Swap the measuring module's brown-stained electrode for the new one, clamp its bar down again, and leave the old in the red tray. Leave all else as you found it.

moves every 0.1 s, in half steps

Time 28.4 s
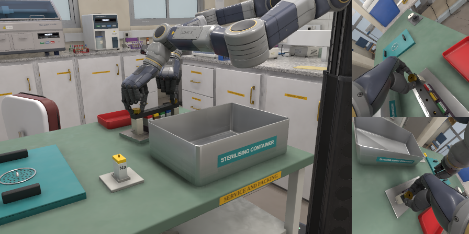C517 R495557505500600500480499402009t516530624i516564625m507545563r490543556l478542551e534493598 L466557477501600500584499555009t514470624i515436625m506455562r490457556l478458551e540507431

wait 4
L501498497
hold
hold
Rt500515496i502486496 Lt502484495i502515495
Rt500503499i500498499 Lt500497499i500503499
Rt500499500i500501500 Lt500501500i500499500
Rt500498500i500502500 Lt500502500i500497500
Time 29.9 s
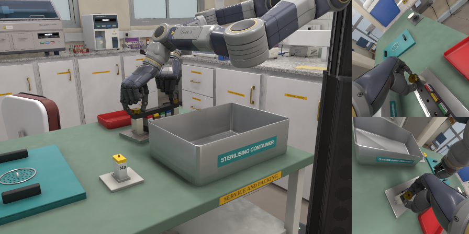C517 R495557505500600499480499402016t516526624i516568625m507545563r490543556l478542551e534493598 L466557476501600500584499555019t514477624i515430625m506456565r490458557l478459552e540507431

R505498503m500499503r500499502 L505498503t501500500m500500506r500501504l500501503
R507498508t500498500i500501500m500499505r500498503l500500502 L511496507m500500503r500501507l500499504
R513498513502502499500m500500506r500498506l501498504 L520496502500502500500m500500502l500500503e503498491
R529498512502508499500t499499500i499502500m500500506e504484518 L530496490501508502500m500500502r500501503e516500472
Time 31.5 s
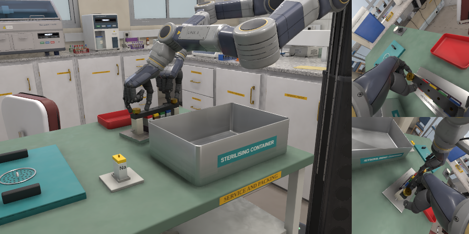C517 R496557507500600500449500414021t515523624i514574626m507544573r490540565l479539559e534485601 L468557477501600500597499525021t515477624i515425626m507456574r490460566l479461560e545506422

R546498493500514500500i501496500 L527498466500514500500i500505499
R540500512500514500500i501494499 L535498484500514500500i500505499
R522500529500514500500 L533498506500514500500i500502500
R501500535500514500500i500499500 L523498526500514500500
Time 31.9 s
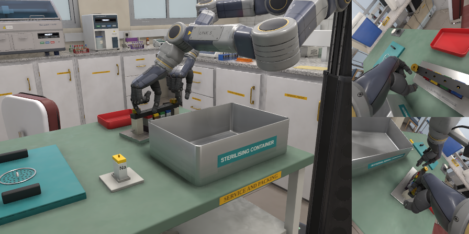C517 R504556508500600500440500420018t515523624i515569625m507543574r490540566l479539559e535485604 L475556473500600500599500514019t515477624i515430625m507456574r490460566l479461560e552507416

R483500533500514500500i500501500e507494515 L510500537500514500500
R471500526500516500500 L497500543500516500500i500499500e480494517
R461500515500516500500i499505501 L483500537500516500500i500496500e476488518
R462502493500516500500i498507502 L468502519500514500500i500495500
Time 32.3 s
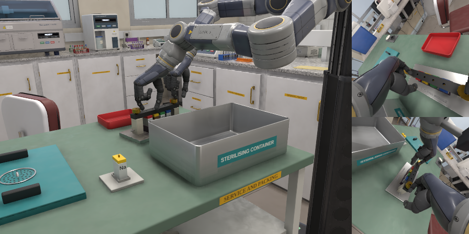C517 R499556513500600500431499427016t515523624i516564624m507544574r490540566l479539559e536484606 L475556481500600500600500503018t515477624i515432625m507456574r490460566l479461560e549506418

R477502474500514500500i498509502 L467502496500514500500i500496500
R500500460500514500500i498508501 L476498472500514500500
R520496458503514501500i500501500 L490496457500514500500i500499500
R536496463501514502500 L503494451501514502500i499501500
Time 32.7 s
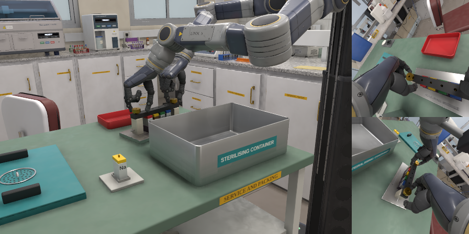C517 R496557507500600500424500435021t515523624i514575626m507544574r490540566l479539559e533486599 L469557477501600500600499491021t515477624i516426625m507456574r490460566l479461560e550505417

R541498478500514500500i501496499 L515496455501514502500i499504500
R540498500500514500500i501495499 L530498476500514500500e525494475
R529498518500514500500 L534498495500514500500
R511500534500514500500i500499500e507500516 L531498517500514500500
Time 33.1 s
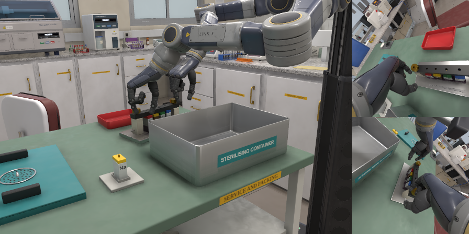C517 R504556505500600500417500444019t515523624i515570625m507544574r490540566l479539559e533489598 L474556470500600500598500481019t515477624i515429626m507456574r490460566l479461560e557504410

R496500539500514500500e509498520 L521500533500514500500
R480500536500516500500e507498515 L509498539500514500500
R467500528500516500500 L495500544501516497500
R461502509500514500500i498506501 L476500531499514498500i501496501
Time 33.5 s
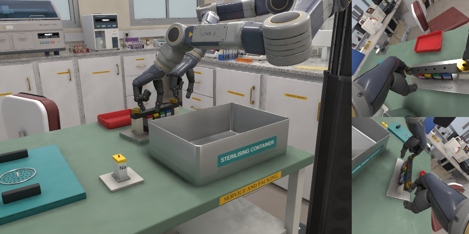C517 R502556511499600500411499454016t515523624i516564624m507544574r490540566l479539559e534488601 L476556477500600500595500470018t515477624i515432625m507456574r490460566l479461560e555504412

R468502485500514500500i498508501 L465500509500514500500i500497500
R486502464502514499500i498509501 L467500483501514502500
R506498454502514499500i499505501 L478498465501514502500
R522496453500514500500i500502501e484502451 L488496451500514500500
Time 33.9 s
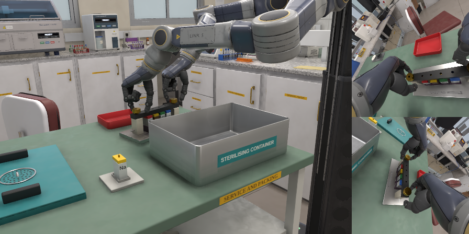C517 R497557506500600500407500464021t515523624i514575626m507544574r490540566l479539559e531490593 L468556476500600500591500459021t515477624i515426626m507456574r490460566l479461560e552503414

R532496464501514502500i501499500 L502496453500514500500
R538498488501514502500i501496500 L519498467500512500500i500505500e521498481
R533498510500514500500i501496499 L531498486500514500500e522498482
R522500529500514500500i500496499 L533498506500514500500
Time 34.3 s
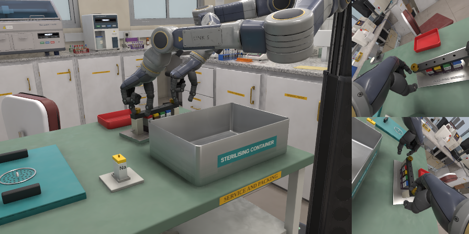C517 R504556502500600500403500474020t515523624i515573626m507544574r490540566l479539559e530491587 L471556468500600500586500450019t515477624i515429626m507456574r490460566l479461560e557502409

R506500538500514500500 L529498524500514500500
R491500543500516500500 L523500537500514500500
R478500537500516500500 L509500541500514500500i500498500
R466502519500514500500i499505501 L489500537500516500500
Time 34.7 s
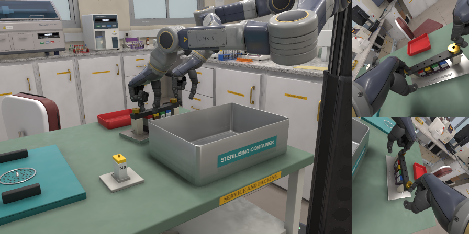C517 R504556509500600500401500485017t515523624i516566624m507544574r490540566l479539559e531492592 L476556474500600500581500441019t515477624i515431625m507456574r490460566l479461560e557503410

R463500495500514500500i499506501e492496475 L471500520499514498500
R474500471500514500500i499508502 L465500495500514500500
R490498455500514500500 L467498475500514500500
R507498449500514500500 L472498459500514500500
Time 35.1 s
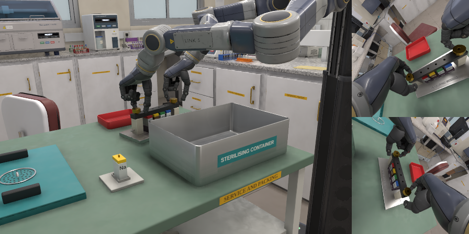C517 R497556506500600500400500496021t515523624i514575626m507544574r490540566l479539559e530492584 L468556476501600500573500432020t515477624i516427626m507456574r490460566l479461560e552503414

R520498458500514500500 L485498454501514502500e496496501
R532498475500514500500i501496499 L508498460501512502500i500505499e508500491
R535498497500514500500i501496499 L525496473500512500500i500504500
R530498520500514500500e500500500 L534498495500514500500i500501500
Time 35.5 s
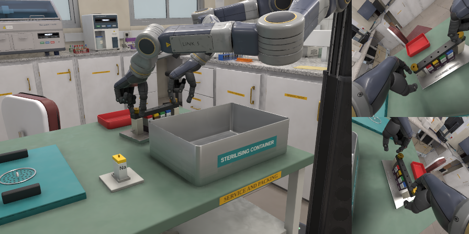C517 R503556499500600500400500507020t515523624i515572626m507544574r490540566l479539559e529494576 L469556467500600501566500425019t515477624i515430625m507456574r490460566l479461560e554503412

R520498536500514500500i500498500 L535498516500514500500
R504500543500514500500 L530500528498514501500
R488502540500516500500 L520500536500516500500
R475502527502516499500i499504500 L499498536499516498500i500498500
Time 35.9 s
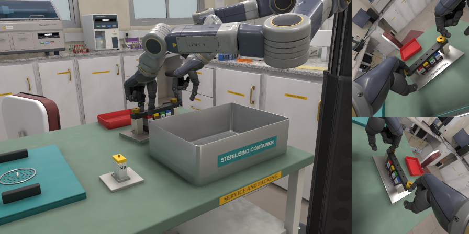C517 R505556506500600499402500518017t515523624i516566625m507544574r490540566l479539559e529494580 L475556471500600501557501418018t515477624i515431625m507456574r490460566l479461560e555505412

R465500507502514499500i498506501 L479498526499514498500
R467500481500514500500i499508501 L465500507500514500500
R472500471500514500500i499508501e496498455 L461500498501514502500
R477500480500514500500e497494472 L471500501499512503500
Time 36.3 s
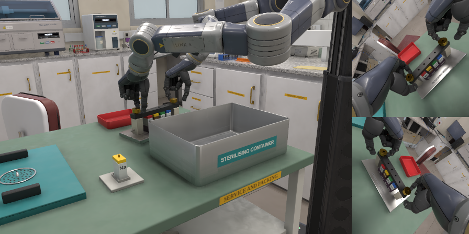C517 R498556505500600500404500530021t515523624i514574626m507544574r490540566l479539559e529494575 L468556476500600500546500411020t515477624i516428625m507456574r490460566l479461560e548504419

R484500495498510501500i501499500 L487500506500510500500i499501500
R494498502i501497500 L498500507i499502500
R501498504500502500500i501497500 Li500501500
Ri500497500
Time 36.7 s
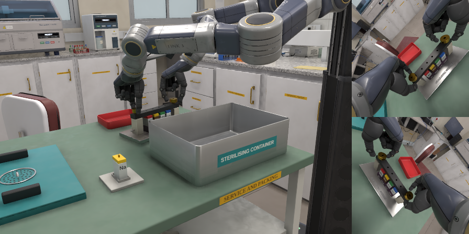C517 R495556504500600500406500534020t515523624i515572626m507544574r490540566l479539559e529494573 L466556476501600501542500409019t515477624i515429625m507456574r490460566l479461560e545504421

hold
hold
hold
R501500502
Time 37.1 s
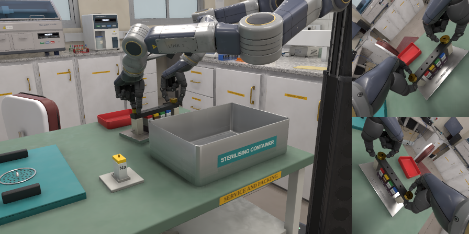C517 R495556504500600500406500534019t515523624i515571626m507544574r490540566l479539559e529494573 L466556476501600501542500409019t515477624i515429625m507456574r490460566l479461560e545504421

L503498503
R501498502
hold
hold
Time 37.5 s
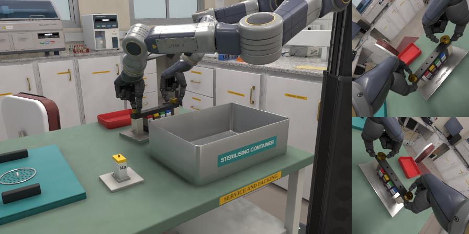C517 R495556504500600500406500534019t515523624i515571626m507544574r490540566l479539559e529494572 L466556476501600501543500409019t515477624i515429625m507456574r490460566l479461560e545504421

R508498499 L505500496
R513498496 L505500490498500501500
R513500481 L493498479
R512500467 L484498470i500502500e488490508
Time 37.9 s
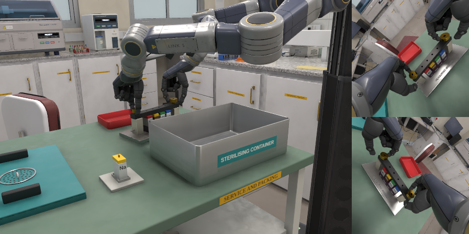C517 R497556501500600500406500534021t515523624i514574626m507544574r490540566l479539559e529495571 L465556473500600500542500409021t515477624i515426626m507456574r490460566l479461560e546504421

R523500467 L493498465e499492498
R534498481501500502500i500496499 L512498465i500505500e512498486
R537498505i500496499 L531496479i500503500
R533498529i500499500 L544496500i500501500
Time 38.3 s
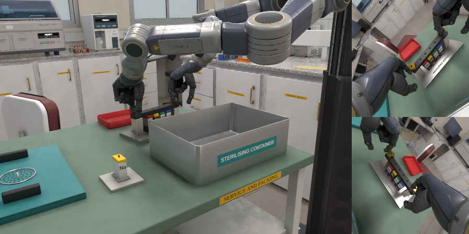C517 R503556499499600500406499534018t515523624i515568625m507544574r490540566l479539559e529495567 L468556466500600500543500410018t515477624i515431626m507456574r490460566l479461560e549503417

R521500544 L543498522
R503500549i499503500e500496544 L532500534i500498500
R482502542i499505500e500494532 L511500541i500497500
R466502524i499507501e499494517 L491500537
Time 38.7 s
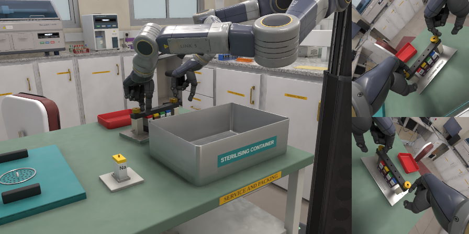C517 R503556507499600500406499534016t515523624i515565624m507544574r490540566l479539559e529495575 L473556473500600500542500409019t515477624i515430625m507456574r490460566l479461560e551505415

R461502498i499509502 L473500519
R468500473i499508501 L462500500
R484498459i500503500 L463498483501500502500
R500498456 L469498468i499502500
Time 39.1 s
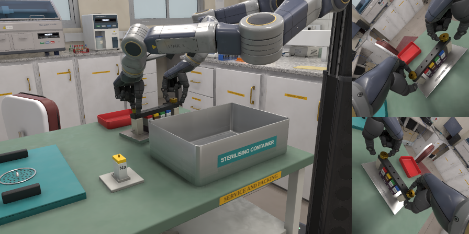C517 R497557501500600500406500534021t515523624i514575626m507544574r490540566l479539559e529495570 L465557473500600500542500409021t515477624i515426626m507456574r490460566l479461560e546504421

R519498467i501497500 L489498461e496490499
R532498483i500496500 L514498466i500504500
R537496509i500496500e500500506 L532496481i500501500
R533498529498500501500e499498528 L542496501
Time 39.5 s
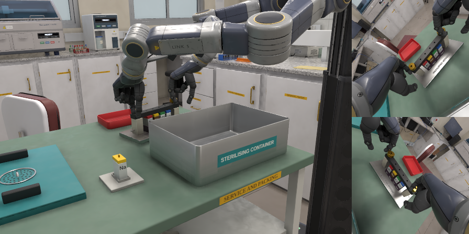C517 R503556498499600500406499534019t515523624i515570626m507544574r490540566l479539559e529495567 L468556466500600500543500410018t515477624i515431626m507456574r490460566l479461560e549503417

R519500544 L542498520
R504502551 L535502535
R483502544 L514502544
R466502526i499507501 L492500539
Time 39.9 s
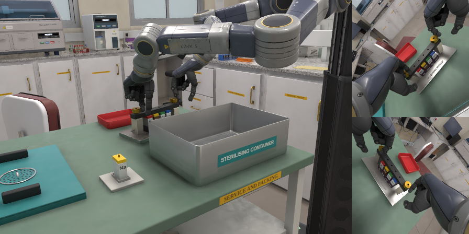C517 R503556507499600500406499534016t515523624i515565625m507544574r490540566l479539559e529495575 L473556473500600500542500409018t515477624i515431626m507456574r490460566l479461560e552505415

R461502498i499508501 L471500522
R466500473i499508501 L460500500
R482498458e497492459 L460498481
R497498453i501500500 L470500468
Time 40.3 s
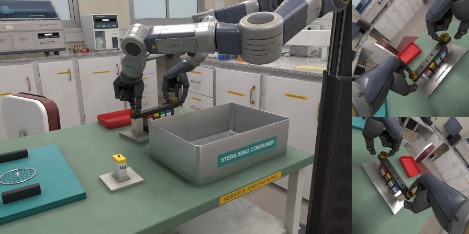C517 R497557501500600500406500534022t515523624i514576626m507544574r490540566l479539559e529495571 L465557473500600500542500409020t515477624i515427626m507456574r490460566l479461560e546504421

R518498465i501498499 L491498461
R535498484i501496499 L514496466i500503499e511496484
R537498509 L532496483
R531498530i500497500 L542496501i500501500
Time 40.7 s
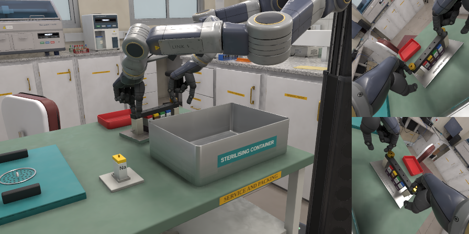C517 R503556498499600500406499534019t515523624i516571625m507544574r490540566l479539559e529495567 L468556466499600500543500410018t515477624i515431625m507456574r490460566l479461560e549503417

R519500544 L542500520i500499500
R504500551e500498540 L535502535
R483502544i498505501e500492532 L514500544i501496501
R464502526i498507501 L490500539
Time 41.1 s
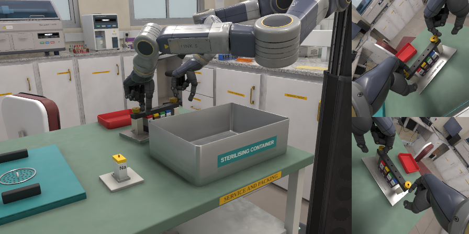C517 R503556507499600500406499534016t515523624i515564624m507544574r490540566l479539559e529495575 L473556473500600500542500409019t515477624i515430625m507456574r490460566l479461560e552505415

R460502500i498509502 L471500520i500498501
R467502475i499509501 L462500500
R484498457i500505501 L463498483i499501500
R500498454 L471498469i499503499
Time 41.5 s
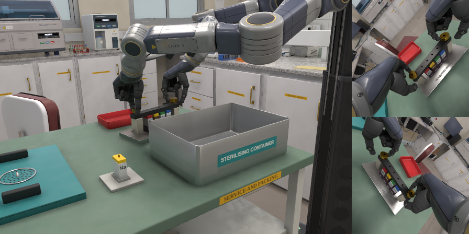C517 R497557501500600500406500534021t515523624i514575626m507544574r490540566l479539559e529495571 L465557473500600500542500409020t515477624i515427626m507456574r490460566l479461560e546504421

R519498467i500498500 L493498465
R533498485i500496499e499498485 L515498468i500503499e511496484
R539498508i501496499 L532496483i500501500
R533498529 L542496501
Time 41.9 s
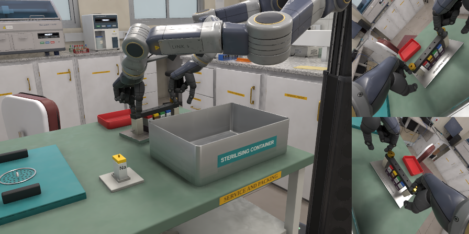C517 R503556498499600500406499534019t515523624i516570625m507544574r490540566l479539559e529495567 L468556466499600500543500410019t515477624i514430625m507456574r490460566l479461560e549503417

R519500544i500499500 L542500520
R504500551 L536502534i501499500
R483502544i498505501 L516500543i501497501
R465502528i498507501e499492517 L490500541
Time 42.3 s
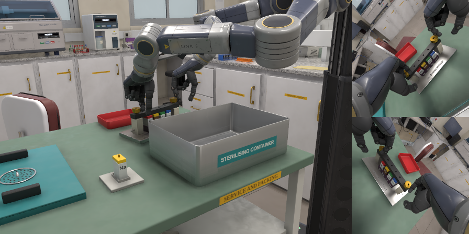C517 R503556507499600500406499534016t515523624i516564624m507544574r490540566l479539559e529496575 L473556473500600500542500409019t515477624i516430626m507456574r490460566l479461560e552505415

R460502500i498509501 L471500522i500499500
R466502473i499509501 L460500500
R482500458 L462500481
R500498454 L470498468i499502500
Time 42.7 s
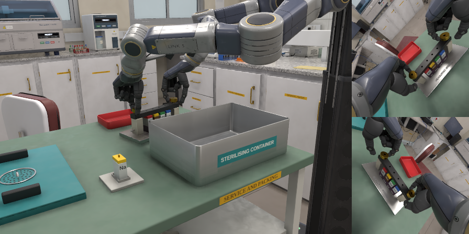C517 R497557501500600500406500534021t515523624i514575626m507544574r490540566l479539559e529495571 L465557473500600500542500409020t515477624i515427626m507456574r490460566l479461560e546504421

R519498467i500499500 L493498465i499504499e497490499
R533498485i501497500 L515496468
R537498509i501496500 L532496483i500501500
R533498529e498496526 L543498503
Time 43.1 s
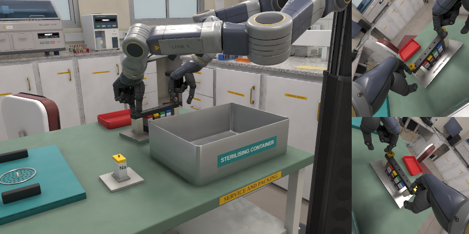C517 R503556498499600500406499534019t515523624i516570626m507544574r490540566l479539559e529496567 L468556466499600500543500410019t515477624i514431625m507456574r490460566l479461560e549503417

R519500544 L542500520
R503500549 L536500534i501498500
R482500542i498506500 L514500544
R464502526i498507501 L490500539
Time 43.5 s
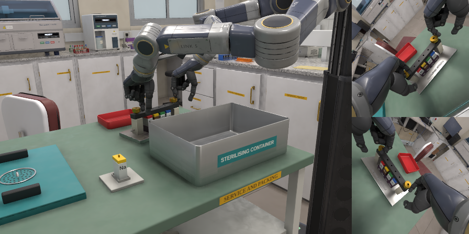C517 R503556507499600500406499534018t515523624i515568625m507544574r490540566l479539559e529495575 L473556473500600500542500409019t515477624i516430625m507456574r490460566l479461560e552505415

R461502498i498507501 L471502520
R469500476 L465500503
R479498482i500501500 L473498502i499500500
R484498497i501499500 L486498509i499502500e482490516
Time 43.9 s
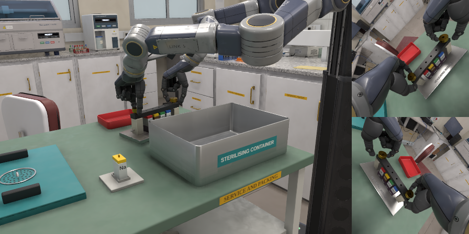C517 R496557504500600500406500534020t515523624i514573626m507544574r490540566l479539559e529495573 L466557476500600500542500409020t515477624i515428625m507456574r490460566l479461560e546504421

R492498507i501498500 L497498511
hold
Ri500498500
hold
hold
